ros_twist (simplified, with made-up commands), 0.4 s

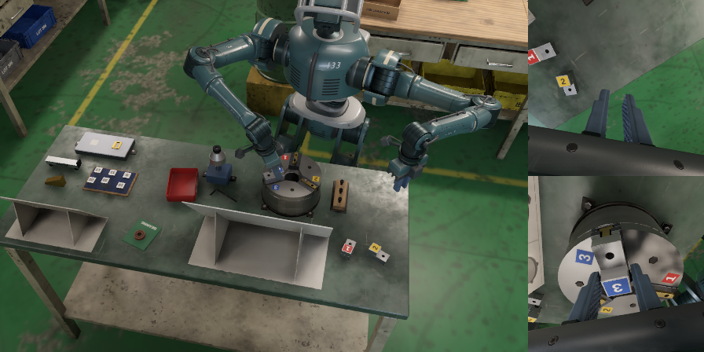R 414 3 141, -21 21 -95, -70 -71 0, 37. L 349 388 204, 0 1 -100, -85 53 1, 18. Base. Camera 1385 431 1326, -59 -29 -75, -45 90 1

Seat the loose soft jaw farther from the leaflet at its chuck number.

right_twist: {linear: {x: 0.000, y: 0.000, z: 0.030}, angular: {x: 0.00, y: 0.00, z: 0.00}}
right_gripper: {position: 0.042}
left_twist: {linear: {x: 0.000, y: 0.000, z: 0.000}, angular: {x: 0.00, y: 0.00, z: 0.00}}
left_gripper: {position: 0.018}
cmd_vel: {linear: {x: 0.000, y: 0.000}, angular: {z: 0.000}}
